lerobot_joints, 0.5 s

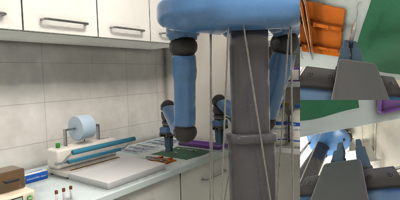R joints -28 13 98 0 -111 -20, 456 -15 61, 0 0 -100, 74 -67 0, 26. L joints 9 -3 115 -1 -112 39, 398 267 45, -1 1 -100, 74 -67 -2, 7. Torso joints 764. Base. Camera -1376 399 418, 100 -2 -6, -3 -100 -4
{"right_j1.pos": -28.0, "right_j2.pos": 12.9, "right_j3.pos": 98.4, "right_j4.pos": 0.1, "right_j5.pos": -111.4, "right_j6.pos": -20.0, "right_grip.pos": 28, "left_j1.pos": 8.6, "left_j2.pos": -3.4, "left_j3.pos": 115.5, "left_j4.pos": -0.9, "left_j5.pos": -112.4, "left_j6.pos": 38.8, "left_grip.pos": 8, "t1.pos": 764.3, "forward.pos": 0.0, "left.pos": 0.0, "turn_left.pos": 0.0}

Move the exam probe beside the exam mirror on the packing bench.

{"right_j1.pos": -27.9, "right_j2.pos": 12.9, "right_j3.pos": 98.3, "right_j4.pos": 0.2, "right_j5.pos": -111.4, "right_j6.pos": -20.0, "right_grip.pos": 28, "left_j1.pos": -4.4, "left_j2.pos": 10.1, "left_j3.pos": 98.6, "left_j4.pos": -0.3, "left_j5.pos": -108.9, "left_j6.pos": 50.8, "left_grip.pos": 0, "t1.pos": 764.3, "forward.pos": 0.1, "left.pos": 0.0, "turn_left.pos": 0.0}
